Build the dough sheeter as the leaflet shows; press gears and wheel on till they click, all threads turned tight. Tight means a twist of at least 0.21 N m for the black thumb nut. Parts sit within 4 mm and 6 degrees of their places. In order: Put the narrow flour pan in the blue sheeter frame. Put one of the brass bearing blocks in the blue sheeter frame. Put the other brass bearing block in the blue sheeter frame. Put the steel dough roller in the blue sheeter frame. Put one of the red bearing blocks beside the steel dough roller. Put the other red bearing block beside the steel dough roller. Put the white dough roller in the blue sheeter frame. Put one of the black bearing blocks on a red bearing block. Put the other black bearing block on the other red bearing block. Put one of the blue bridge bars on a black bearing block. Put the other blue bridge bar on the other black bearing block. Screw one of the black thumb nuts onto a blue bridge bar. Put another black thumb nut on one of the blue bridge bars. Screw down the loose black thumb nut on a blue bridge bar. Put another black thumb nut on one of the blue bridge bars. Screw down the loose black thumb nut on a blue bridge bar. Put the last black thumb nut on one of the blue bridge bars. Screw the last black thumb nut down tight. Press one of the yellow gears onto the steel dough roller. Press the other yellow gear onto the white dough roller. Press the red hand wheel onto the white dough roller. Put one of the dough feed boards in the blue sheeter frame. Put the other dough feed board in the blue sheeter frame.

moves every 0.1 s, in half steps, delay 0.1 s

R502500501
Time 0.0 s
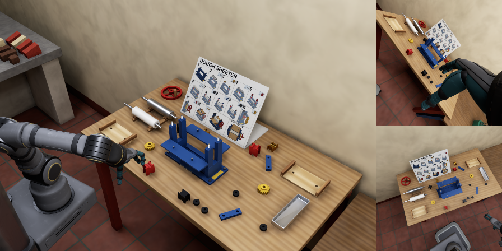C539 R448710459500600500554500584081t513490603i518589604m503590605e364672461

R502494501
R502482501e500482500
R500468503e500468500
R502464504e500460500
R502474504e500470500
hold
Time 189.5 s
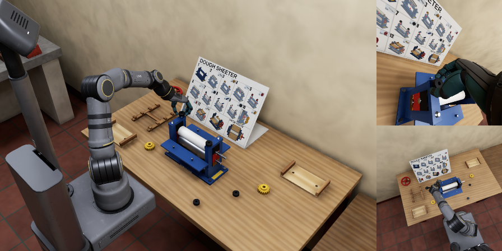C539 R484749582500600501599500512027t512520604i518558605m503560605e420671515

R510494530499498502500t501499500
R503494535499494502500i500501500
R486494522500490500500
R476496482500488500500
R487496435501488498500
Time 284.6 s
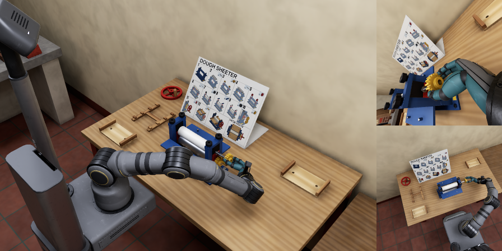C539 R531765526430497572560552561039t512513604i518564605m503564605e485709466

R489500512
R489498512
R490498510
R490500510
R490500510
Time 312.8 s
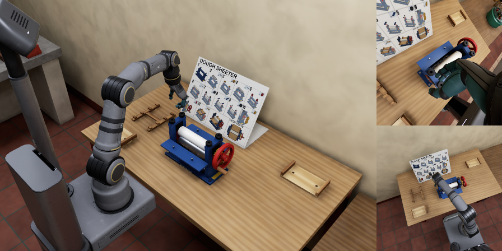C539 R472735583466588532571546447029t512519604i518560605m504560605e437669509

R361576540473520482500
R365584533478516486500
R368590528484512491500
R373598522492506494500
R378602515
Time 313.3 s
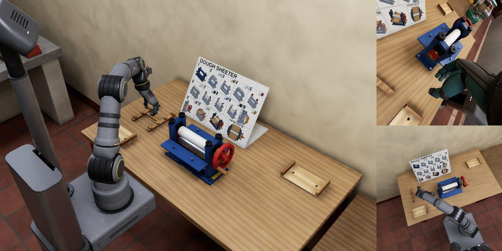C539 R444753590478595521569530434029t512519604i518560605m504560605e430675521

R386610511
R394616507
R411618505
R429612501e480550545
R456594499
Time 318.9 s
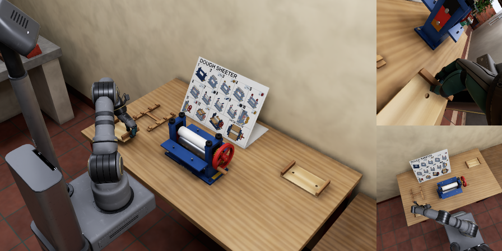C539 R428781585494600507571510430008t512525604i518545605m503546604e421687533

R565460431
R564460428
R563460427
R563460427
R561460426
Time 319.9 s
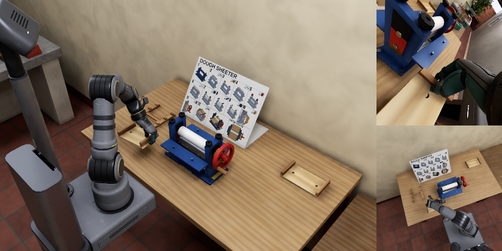C539 R454765555493600507571510430008t512525604i518545605m503546604e427666506

R559466422
R561468423
R563470424
R566472427
R567474428
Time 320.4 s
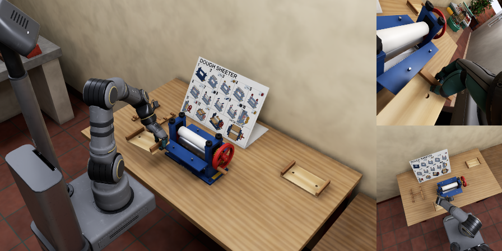C539 R466759539493600507571510430008t512525604i518545605m503546604e427662492

R572476432
R574478436
R574480443
R573482450
R567486461
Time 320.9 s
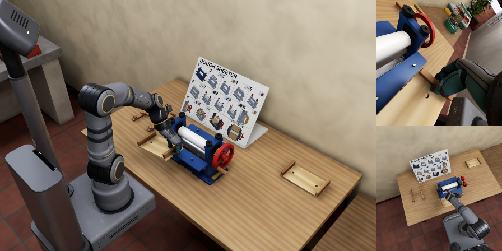C539 R481754526493600507571510430008t512525604i518545605m503546604e427661485

R561488469
R550494478
R538500483502500501500
R524510491504500505500
R515524497508500509500
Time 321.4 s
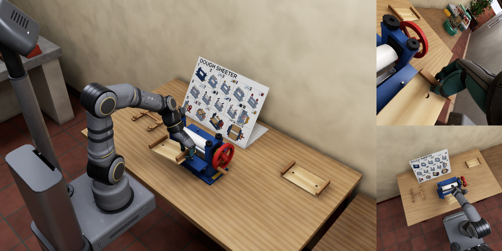C539 R492753520493599507571510430008t512525604i518545605m503546604e429661486

R507536498513500512500
R505544496516500515500
R502544497516500515500
R504540498513500515500
R503530500512500511500
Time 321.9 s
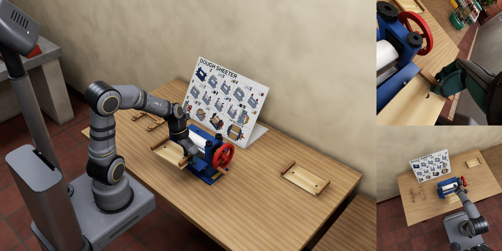C539 R493761520484597516569523432008t512525604i518545605m503546604e432662489

R503522500508500509500
R501514498506500505500
R501508498505500504500
hold
hold
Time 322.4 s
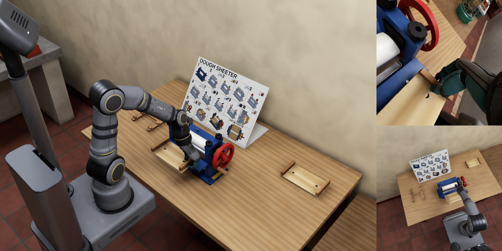C539 R493765520479596521568529433008t512525604i518545605m503546604e433662491

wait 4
R502500501
hold
hold
hold
R502498504500500500500
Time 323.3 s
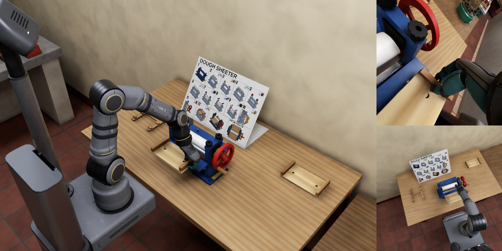C539 R493765520479595521568530433008t512525604i518545605m503546604e434662491

R504496508498500499500
R509496514497500498500
R513496520495500496500
R517498521
R520500523
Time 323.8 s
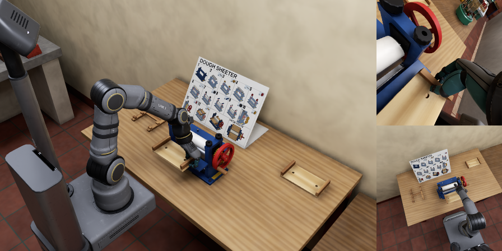C539 R495765523481596518569527432008t512525604i518545605m503546604e435663494

R523500523
R523500523
R523500523
R520502520
R518502516
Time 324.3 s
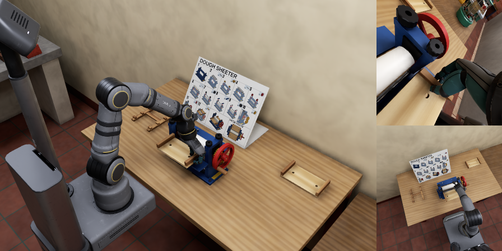C539 R499765528481596518569526432008t512525604i518545605m503546604e438665498

R514500511
hold
R505498504
hold
hold
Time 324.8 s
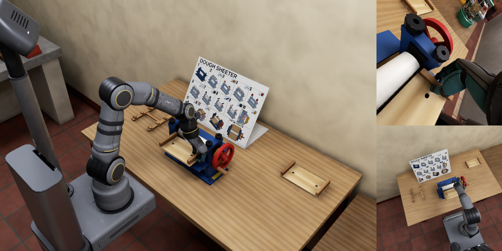C539 R501765529481596518569526432008t512525604i518545605m503546604e439666500

hold
R501500498500500500500
hold
R503502500500500497500
R503504500
R503506500
R501508498
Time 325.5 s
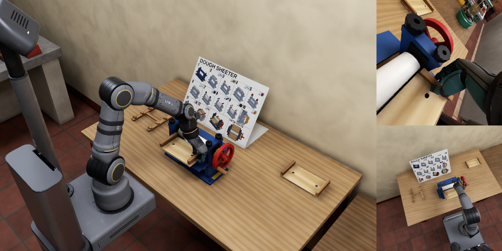C539 R501766529483597518569525432008t512525604i518545605m503546604e439666500

R501508498
R501508498
R501508498
R501510498503500502500
R503512500
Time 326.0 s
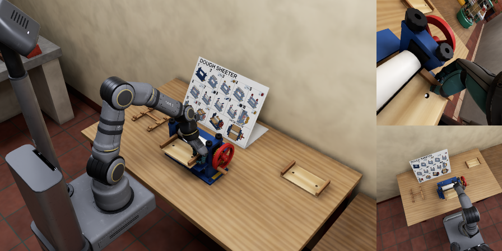C539 R501768529483597518569525432008t512525604i518545605m503546604e440666501

R503514500504500505500
R503514500504500505500
R501512498504500505500
R501508498
R501504498503500502500
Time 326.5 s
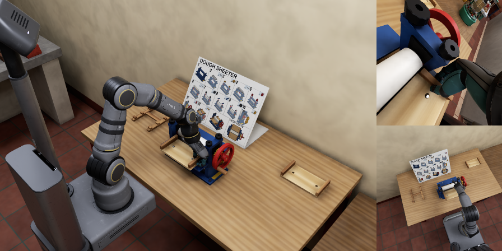C539 R501771529480596520568529433008t512525604i518545605m503546604e441667502

hold
hold
hold
R500500500500500500500t501514496i499492497m501496499
R501496498t500504499i500498499m500499500
R505478496t500499500i500501500m500501500
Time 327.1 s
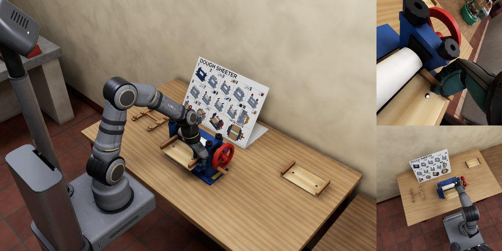C539 R501771529480596521568529433009t512524604i518545605m503546605e441667502

R509452492t500499500i500501500m500501500
R512418491t500499500i500502500m500502500
R510394490t500499500i500503500m500503500
R506384495t500496500i500509500m500509500
R502388497i500511500m500510500
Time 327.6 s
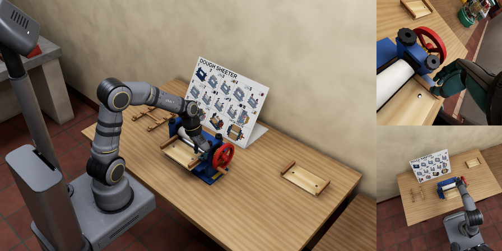C539 R503755527480596521568529433016t512521605i518549605m503550605e436664494

R501406498t501499499
R500430500t501501500m500505501
R502458501
hold
R502494501
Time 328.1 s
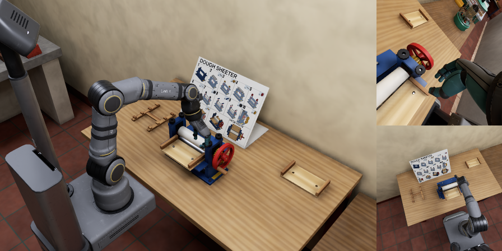C539 R503741527480596521568529433026t513520605i518558605m503558605e433662490

hold
hold
B502498500
B507491500
B515480501
B523469501
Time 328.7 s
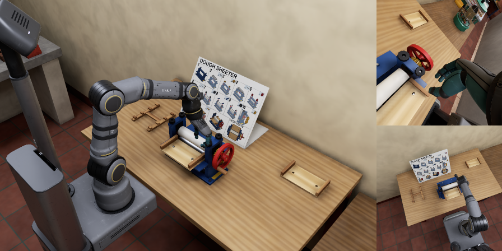C539 R506740527480596521568529433026t513520605i518558605m503558606e437662489

B529460501
B534453501
B538448501
B541445501
B541445501
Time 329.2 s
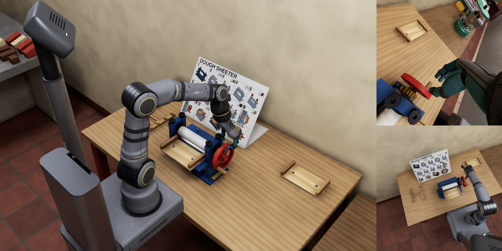C539 R536741523479596521568529433026t513520605i518558605m503558606e466662485

B540447501
B536452501
B531458501
B524466501
B517476501
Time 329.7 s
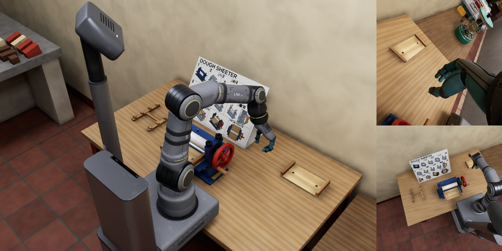C539 R565741519479596521569530434026t513520605i518558605m503558606e495662481

B509488500
hold
hold
hold
hold
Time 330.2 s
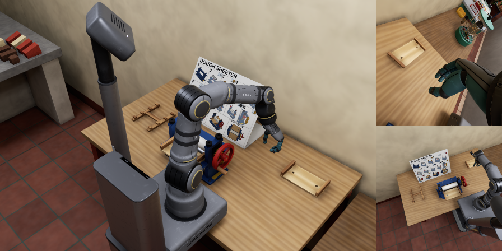C539 R568741519479596521569529434026t513520605i518558605m503558606e498662480

R506502499
R521514499t500498500i500502500m500502500
R544532496
R574554491
R598570489
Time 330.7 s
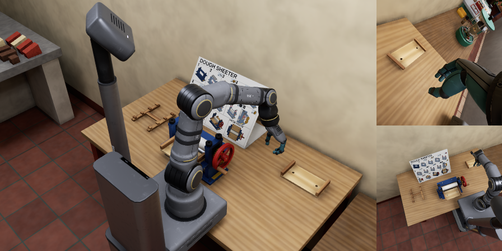C539 R574745518479596521569530434029t513519605i518560605m503560606e502664485

R616580490
R623584490
R626586490500500500500
R626586490
R626588490
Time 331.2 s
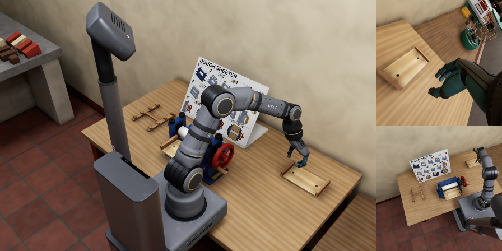C539 R598762516478595520568530433029t513518605i518560605m503560606e522676498

R622588488
R615588484
R605584484
R585572484
R567558485
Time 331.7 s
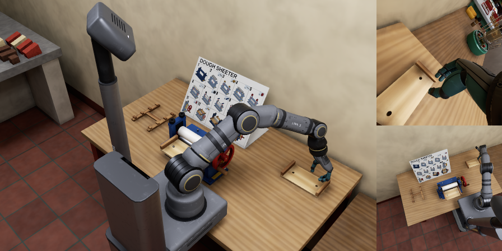C539 R621780514478595520568530433029t513518605i518560605m503560606e541698500

R542546491
R524536495
R508524499
R504512498
hold
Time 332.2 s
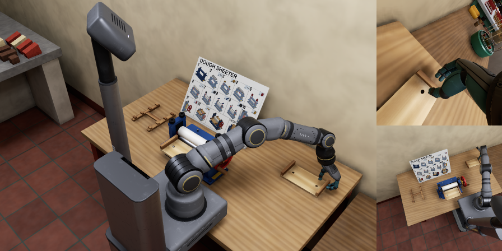C539 R627787512478595521568530434029t513518605i518560605m503560606e546708499

hold
hold
R501520498
R504538498502500501500
R504554498
R503552500t500504500i500498500m500496500
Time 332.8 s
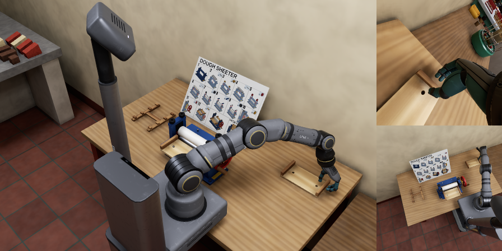C539 R627791512478595521568530434029t513518605i518560605m503560606e547711498

R502536501t500506500i500496500m500494500
Rt500506500i500496500
Rt500505500i500496500m500494500
Rt500502500i500496501m500494500
Rt500499500m500494500
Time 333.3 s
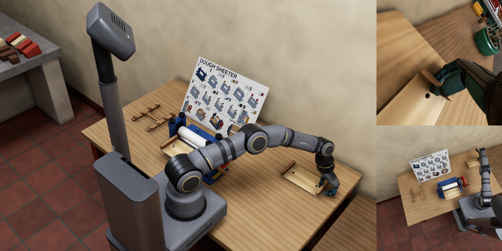C539 R628796512478595521568530434018t513524605i518555605m503553606e548714498

Ri500495500m500494499
Ri500494500m500494500
R498502499i500494500m500494500
Ri500494500m501500500
Ri500493499
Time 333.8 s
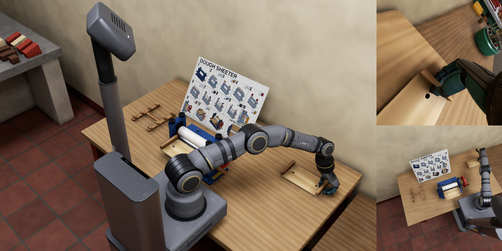C539 R628797512478595521568531434013t513521605i518548606m503545606e548714498

Rt500508498i500497498m500497498
Rt501515496i499494497m500494498
Rt502522493i499490495m500492497
Rt502522493i499489495
R500498500498500499500
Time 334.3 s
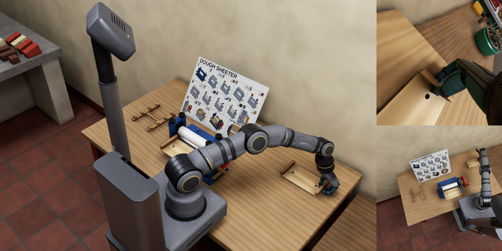C539 R627797512478595522568531434008t513524604i518544605m503545605e548714498

R499490502495500496500m501493496
R499480502492500491500
R499468502490500487500m501492496
R497462500487500485500
R499456502485500483500
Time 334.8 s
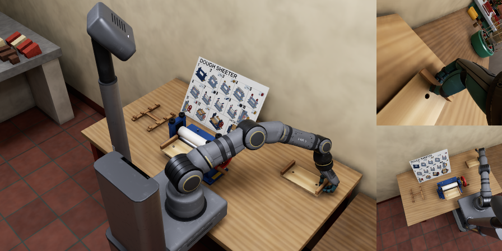C539 R627793512484597516570523432008t513524604i518544605m504545605e545710501

R498456503485500486500
R498460503487500488500
R492468504490500490500
R483474509
R470474520
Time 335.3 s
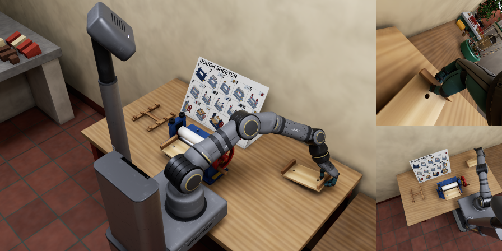C539 R626785513493600507572510431008t513524604i518544605m504545605e540704506

R459470527
R447466533
R437460540
R430456542
R426452544
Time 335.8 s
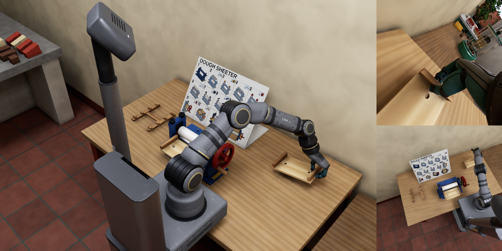C539 R616778520494600507572509431008t513524604i518544605m504545605e531694510

R426452541
R423452542
R423454539
R420456539
R420458539
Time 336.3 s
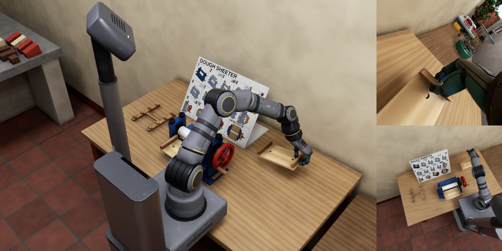C539 R599769528494600507572509431008t513524604i518544605m504545605e518684512

R420458539i499491496m500491496
R420460539500502503500
R420462539
R417466540
R417468540
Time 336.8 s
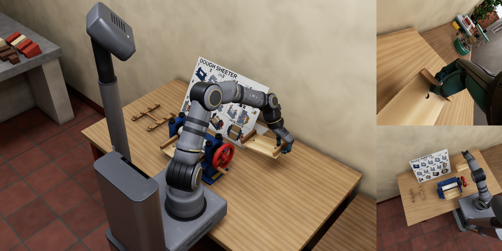C539 R582761537493600507571510430008t513524605i518544605m505545606e507676510

R417472543
R417474543
R416478544
R415480546
R416482547
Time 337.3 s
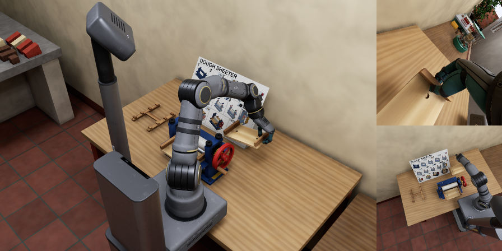C539 R564756546493600507571510430008t513524605i518544605m505545606e498672507

R417484550
R420486549
R420488549t502520493m499490494
R426490547
R430494545
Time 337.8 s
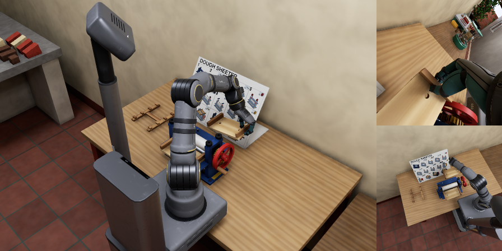C539 R547753556493600507571510430008t513524604i518545605m502544605e493672508

R440494540m502492495
R448496536
R462500527
R474506518503500502500
R487516510507500508500
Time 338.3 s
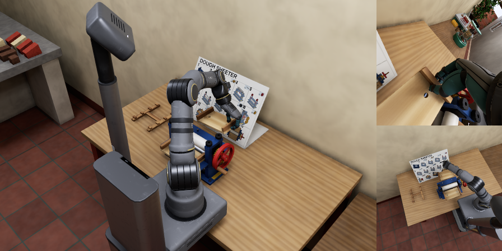C539 R537753563493600507571510430008t514524604i518545605m504544605e490673510

R495526504512500511500
R500536500513500515500t499520493
R504542498515500517500
R504542498516500515500
R505538496515500514500
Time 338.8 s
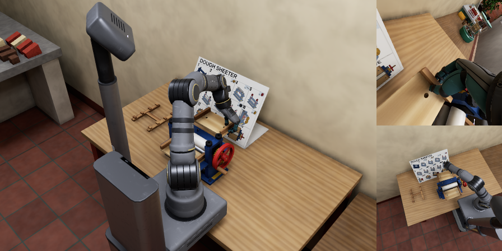C539 R536760564484597516570522432008t514524604i518545605m504544605e491673510

R502528497512500511500
R502520497508500509500
R501512498
hold
R501502498
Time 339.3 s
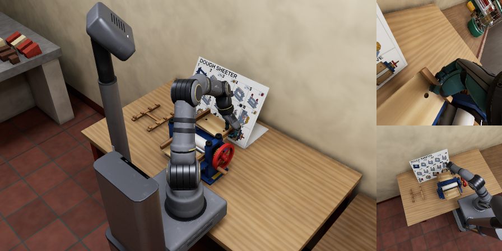C539 R536765564479595521568530433008t514524604i518545605m504544605e493673510

R501500498502500501500
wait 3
R503498500
hold
R501498498499498502500
R498498496496498502500
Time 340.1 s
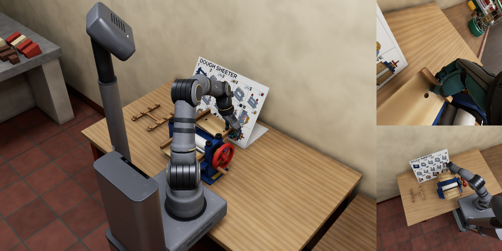C539 R536765564479595521568530433008t514524604i518545605m504544605e493673510

R495498494493496500500
R492498491490496500500
R488498486
R485498481494496501500
R480500477
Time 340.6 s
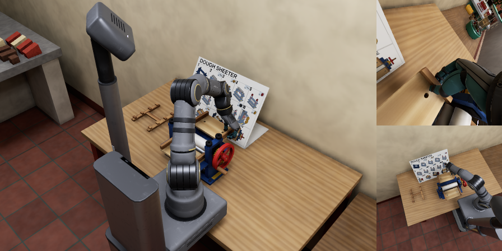C539 R534765562478596515570526433008t514524604i518545605m504544605e492673510

R477500475
R477502475499500502500
R478500476
R483500479
R488500486t499519493i499492496m500491495
